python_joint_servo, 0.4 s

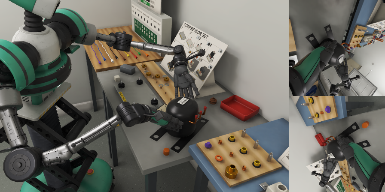R joints 41 34 -35 105 69 -48 135, 579 -5 964, 32 93 16, 38 3 -92, 33, tips 55 104 75, 27 144 96, 10 160 93, -18 151 89, -40 123 85. L joints 64 46 -53 75 124 -62 86, 606 115 968, -2 -99 16, -35 16 92, 32, tips 55 -104 74, 27 -143 96, 10 -159 94, -16 -149 92, -40 -123 85. Torso joints 218. Base. Camera 667 -754 1485, -21 81 -55, 97 25 -1
right.servo_j([0.714, 0.588, -0.611, 1.826, 1.201, -0.843, 2.351])
right.gripper.move(0.033)
right.move_thumb(0.055, 0.104, 0.075)
right.move_index(0.027, 0.144, 0.096)
right.move_middle(0.010, 0.160, 0.093)
right.move_ring(-0.018, 0.151, 0.089)
right.move_little(-0.040, 0.123, 0.085)
left.servo_j([1.112, 0.802, -0.924, 1.314, 2.162, -1.080, 1.497])
left.gripper.move(0.032)
left.move_thumb(0.055, -0.104, 0.074)
left.move_index(0.027, -0.143, 0.096)
left.move_middle(0.010, -0.159, 0.094)
left.move_ring(-0.016, -0.149, 0.092)
left.move_little(-0.040, -0.123, 0.085)
torso.move(0.218)
base.move(0.000, 0.000, 0.000)

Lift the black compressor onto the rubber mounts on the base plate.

right.servo_j([0.698, 0.542, -0.610, 1.789, 1.281, -0.781, 2.268])
right.gripper.move(0.018)
right.move_index(0.026, 0.144, 0.097)
right.move_middle(-0.001, 0.143, 0.112)
right.move_ring(-0.018, 0.138, 0.104)
left.servo_j([1.088, 0.760, -0.904, 1.288, 2.220, -1.096, 1.471])
left.gripper.move(0.018)
left.move_thumb(0.056, -0.104, 0.074)
left.move_index(0.027, -0.143, 0.097)
left.move_middle(0.000, -0.148, 0.108)
left.move_ring(-0.022, -0.144, 0.095)
left.move_little(-0.040, -0.124, 0.084)
